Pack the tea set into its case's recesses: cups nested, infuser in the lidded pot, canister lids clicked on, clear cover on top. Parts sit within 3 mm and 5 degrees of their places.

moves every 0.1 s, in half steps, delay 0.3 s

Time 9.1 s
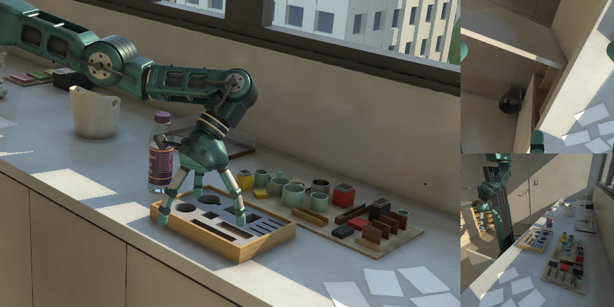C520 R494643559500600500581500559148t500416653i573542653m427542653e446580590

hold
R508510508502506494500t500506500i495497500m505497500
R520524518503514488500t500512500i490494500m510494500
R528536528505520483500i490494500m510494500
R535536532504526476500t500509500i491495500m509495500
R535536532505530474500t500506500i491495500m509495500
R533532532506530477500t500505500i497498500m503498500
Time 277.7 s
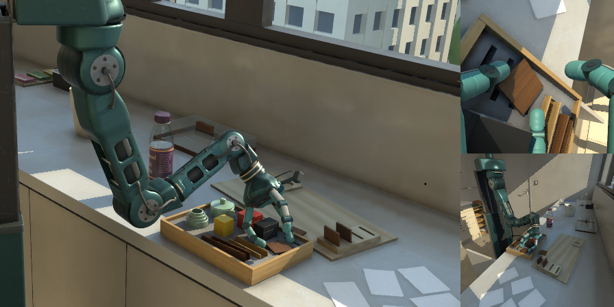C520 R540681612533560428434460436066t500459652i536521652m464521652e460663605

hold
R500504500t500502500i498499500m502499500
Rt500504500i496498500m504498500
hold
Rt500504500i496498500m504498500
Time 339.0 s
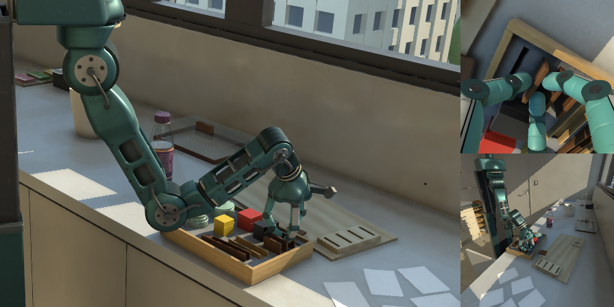C520 R544681615500600500429500430015t500484652i513508652m487508652e476658594

R500474500
R500482500i501501500
Rm499501500
hold
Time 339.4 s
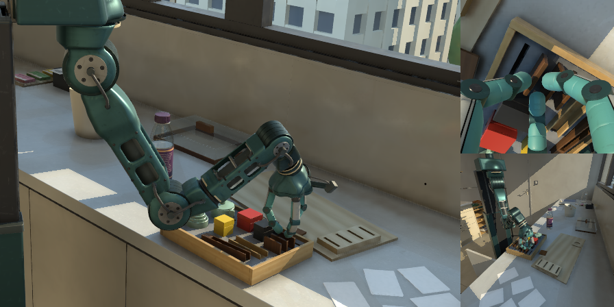C520 R544677615500600500429500430015t500484652i513508652m487508652e478657594

hold
R516492507503502497500t500496500i504502500m496502500
R534484516505504493500t500490500i509505500m491505500
R553480527508506488500t500485500i513507500m487507500
R566484534511508486500t500483500i515509501m484509501
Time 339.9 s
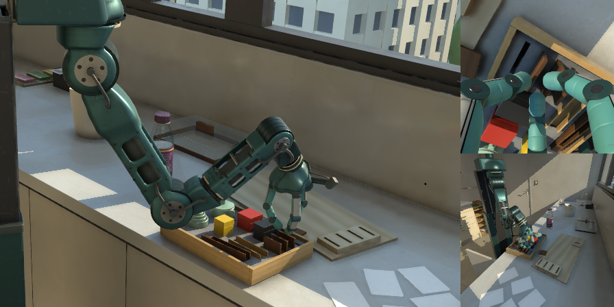C520 R544676615500600500429500430016t500484652i514508652m486508652e479656594

R576498536513508484500t500482500i516509501m483510501
R577516538512508483500t500482500i517510500m483510500
R577526538513510481500t500482500i517510500m483510500
R576528536515510483500t500487500
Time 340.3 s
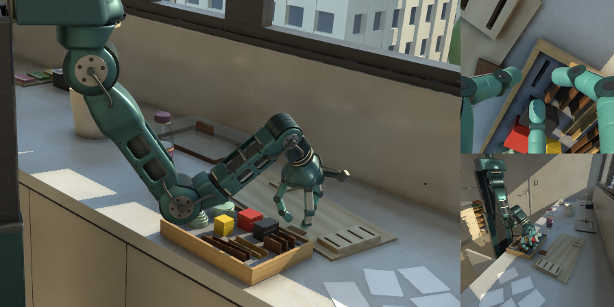C520 R556672621509599507426511434048t500467652i527516652m472516652e485653596

R569524534513508484500
R560522529511508486500
R546518522510506490500i502501500
R534514516506504492500
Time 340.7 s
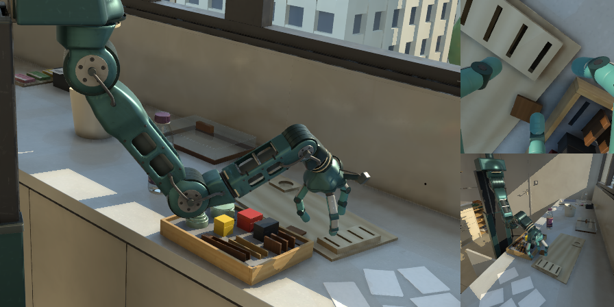C520 R573677629520597515424525440088t500447653i545526653m455526653e488650598

R518508509503502495500
R505502503
R498500501502500499500
hold
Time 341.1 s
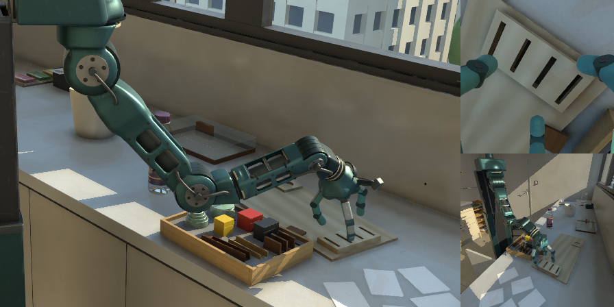C520 R581680633526595519423533445092t500446653i547527653m453527653e490648599

hold
R500522497
R500542497
R499540498
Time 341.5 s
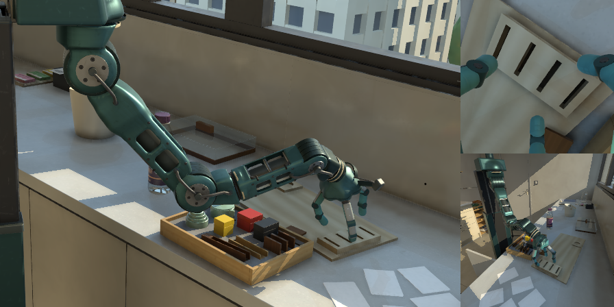C520 R582681634528594520424534445092t500446653i547527653m453527653e490649599

R500524500
hold
R498504501
hold
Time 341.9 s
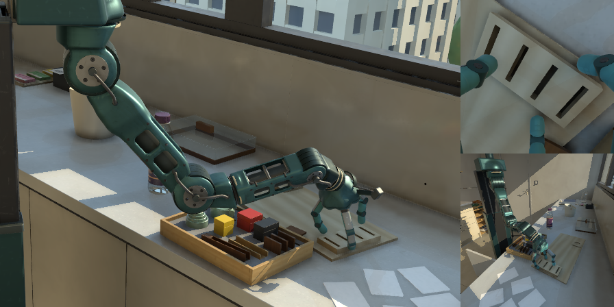C520 R582687633528594520424534445092t500446653i547527653m453527653e489649598

hold
hold
R500504500
R500508500
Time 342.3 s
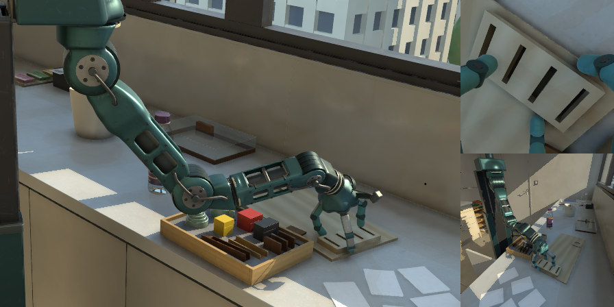C520 R582688634528594520424534445092t500446653i547527653m453527653e489650599

R500512500
R502512499
R501500502500500500500
R500500500
Rm499501500
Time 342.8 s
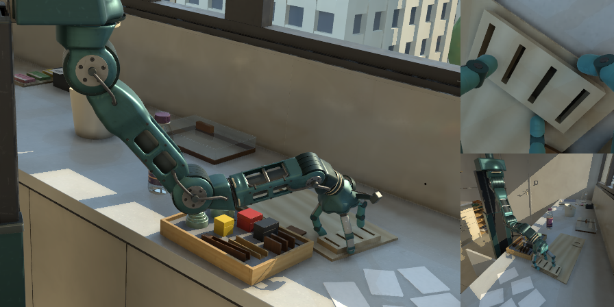C520 R582689634528594521424535445092t500446653i547527653m454527652e489649598

hold
hold
hold
Rt500498500i497499500m499501500
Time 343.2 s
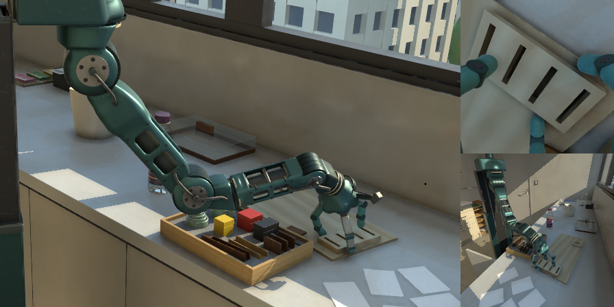C520 R582689634528594521424534445093t500446653i548527653m453527652e489650598

Ri486492500m507496500
Rm514492500
Ri484491498
R500500503i483490498
hold
